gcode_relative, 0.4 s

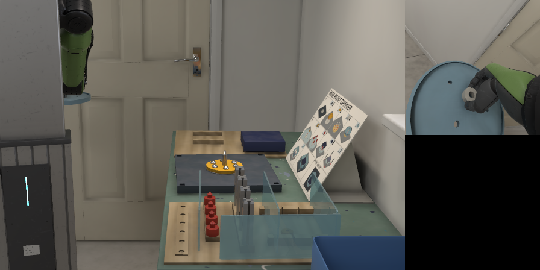R 669 -109 151, 0 0 -100, 99 13 0, 30, tips 15 23 124, 24 68 126, 6 68 125, -11 43 55. Base. Camera -1772 -125 627, 94 -23 -27, -24 -97 1

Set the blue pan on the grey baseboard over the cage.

G91 G1 X0.0 Y0.0 Z0.0 A0.0 B0.0 C0.0 S15.4
M100 (base) -114.5 0.0 0.0
